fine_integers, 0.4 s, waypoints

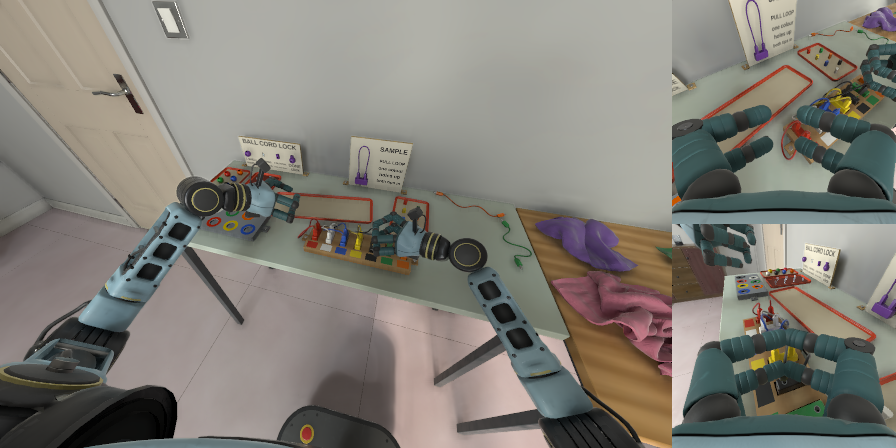R 537 19 93, 37 90 -24, 93 -38 0, 0, tips 19 -3 109, 19 6 110, -19 6 108, -19 -5 109. L 551 221 143, 68 -56 -47, -64 -77 -1, 21, tips 19 19 109, 19 -19 109, -19 -19 109, -19 19 109. Base. Camera 131 19 513, 69 16 -71, 22 -97 0
53690,1865,9335,-16939,-11401,-13303,0,1857,-337,10872,1857,564,11039,-1857,598,10828,-1857,-546,10853,55135,22146,14341,22883,-8332,13720,2118,1857,1860,10889,1857,-1878,10870,-1857,-1872,10900,-1857,1875,10905,0,0,0

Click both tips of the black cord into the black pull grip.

53761,1661,8603,-16935,-11410,-13313,54,1857,949,9699,1857,-1433,8993,-1857,-1124,9184,-1857,1247,9104,55116,22163,14340,22882,-8332,13723,2090,1857,1849,10865,1857,-1853,10857,-1857,-1848,10887,-1857,1849,10892,4,5,0
